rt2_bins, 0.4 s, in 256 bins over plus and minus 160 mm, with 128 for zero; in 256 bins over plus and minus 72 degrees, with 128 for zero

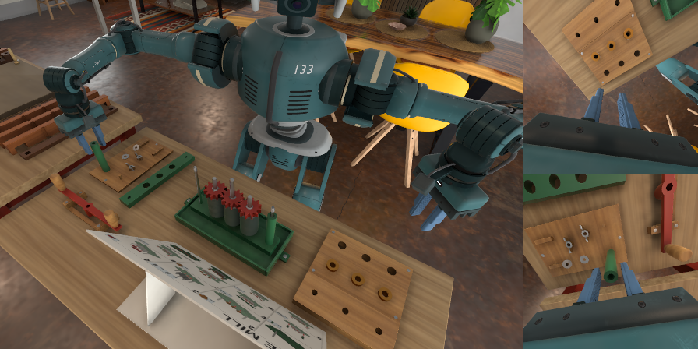R 324 -481 908, -1 -1 -100, 99 -16 -1, 36. L 306 386 1029, 1 0 -100, -82 -58 -1, 27. Base. Camera 740 201 1475, -66 -24 -72, -38 92 5

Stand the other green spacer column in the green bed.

0 128 128 126 128 128 128 172 128 128 128 128 128 128 193 128 128 128
